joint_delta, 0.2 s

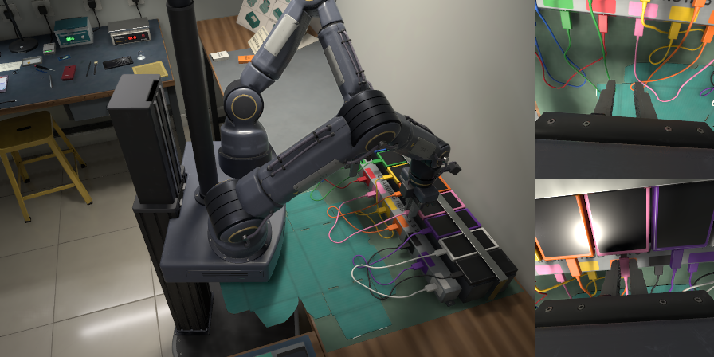R joints -21 56 -2 82 -22 50 19, 526 -28 95, 1 1 -100, 29 -96 0, 12. L joints 6 36 35 119 -50 53 81, 370 92 141, 0 0 -100, 29 -96 0, 26. Torso joints 551. Base. Camera 148 -795 998, -1 70 -71, 100 0 -2

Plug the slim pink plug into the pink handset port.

R502510502475502513494488 L500501500499500500499500 B500500500
